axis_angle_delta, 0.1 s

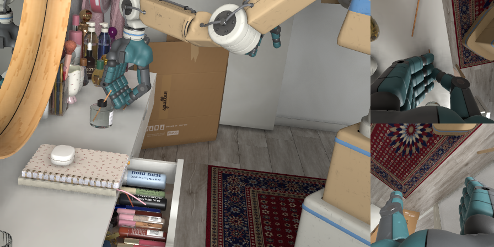R 662 -242 93, 0 0 -100, 0 100 0, 156, tips 0 -96 181, 43 93 184, 14 93 184, -14 93 184, -43 93 184. L 584 429 25, 4 2 -100, -86 -50 -4, 0, tips 0 8 178, 43 -6 182, 14 -6 182, -14 -6 182, -43 -6 182. Camera -623 1373 605, 66 -65 -39, -67 -74 11

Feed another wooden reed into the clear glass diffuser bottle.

right position: 0.0 0.0 0.0; rotation: 0.40 -0.91 0.06 0.1
left position: -0.8 -0.3 -0.2; rotation: 0.03 0.07 -1.00 9.5; thumb: 0.0 -1.5 -0.8; index: 0.0 0.8 -0.3; middle: 0.0 0.7 -0.3; ring: 0.0 0.7 -0.3; little: 0.0 0.8 -0.3
